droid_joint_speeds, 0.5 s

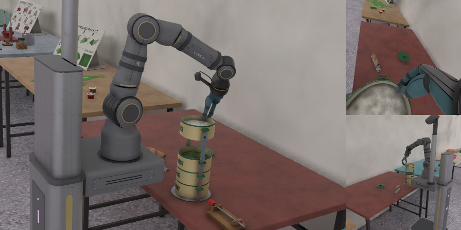R joints -2 5 -17 115 28 64 -63, 384 -9 1033, -40 1 -92, 71 63 -30, 0, tips 13 35 104, 17 43 104, 3 43 105. Torso joints 576. Base. Camera -661 -1362 1589, 53 79 -31, 84 -53 8

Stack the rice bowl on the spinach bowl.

[0.03, 0.13, 0.01, 0.11, 0.12, -0.20, -0.18, 1.00, 0.000, 0.000, 0.000, 0.000, 0.000, 0.000, 0.000, 0.000, 0.000, 0.000, 0.000, 0.000, 0.000]
